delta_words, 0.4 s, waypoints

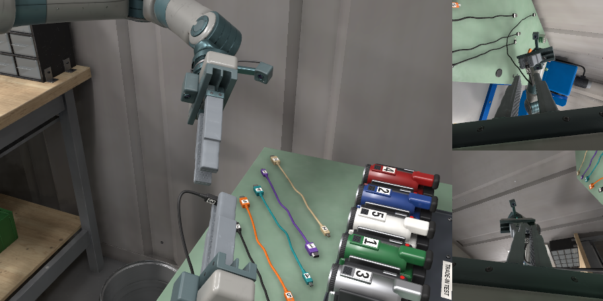R -6 400 524, 9 -21 97, -42 88 23, 10. L -30 371 573, -4 44 -90, 28 -86 -43, 27. Camera 610, 0 51 86, 100 1 0

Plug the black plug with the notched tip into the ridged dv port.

R right 36 down 35 near 18 tipnear 15 cw 1 tipleft 5 close 10 L right 3 down 1 near 14 tipaway 16 tipright 11
